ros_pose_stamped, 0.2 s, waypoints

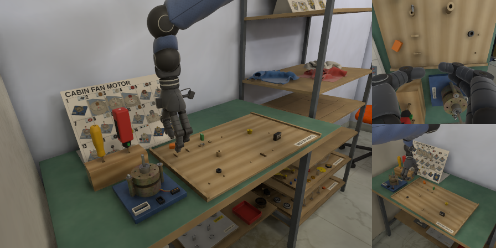R 783 -67 104, -3 1 -100, -99 10 3, 39, tips 0 -30 158, 15 18 160, -15 46 177. Base. Camera 193 267 445, 78 -50 -39, -56 -82 -7
pose: {position: {x: 0.7828, y: -0.0666, z: 0.1043}, orientation: {x: 0.669, y: -0.743, z: -0.014, w: 0.011}}
gripper: {position: 0.0389}
thumb: {thumb_x: 0.0000, thumb_y: -0.0296, thumb_z: 0.1583}
index: {index_x: 0.0152, index_y: 0.0179, index_z: 0.1602}
middle: {middle_x: -0.0152, middle_y: 0.0458, middle_z: 0.1770}
base: {forward: 0.0000, left: 0.0000, turn_left: 0.000}

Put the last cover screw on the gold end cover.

pose: {position: {x: 0.7909, y: -0.0920, z: 0.0986}, orientation: {x: 0.688, y: -0.726, z: -0.011, w: 0.008}}
gripper: {position: 0.0343}
thumb: {thumb_x: 0.0000, thumb_y: -0.0236, thumb_z: 0.1584}
index: {index_x: 0.0152, index_y: 0.0173, index_z: 0.1603}
middle: {middle_x: -0.0152, middle_y: 0.0455, middle_z: 0.1775}
base: {forward: 0.0001, left: -0.0001, turn_left: 0.000}
